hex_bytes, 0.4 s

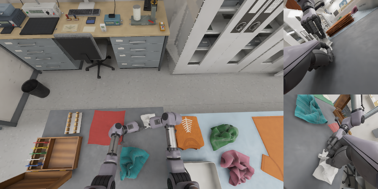R 89 872 139, -9 98 19, -96 -4 -27, 0, tips 15 35 125, 21 50 125, 5 49 125, -12 43 56, -28 40 51. L -27 950 118, 34 93 13, -88 37 -31, 0, tips 33 -78 94, 27 -111 121, 5 -40 64, -11 -37 59, -27 -37 55. Base. Camera 1737, 0 91 41, 100 0 0

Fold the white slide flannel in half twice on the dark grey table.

801755873800800800FFF800800800800800800800800800800800800800800800800800800800800800FFF800800800800800800800800800800800800800800800800800800
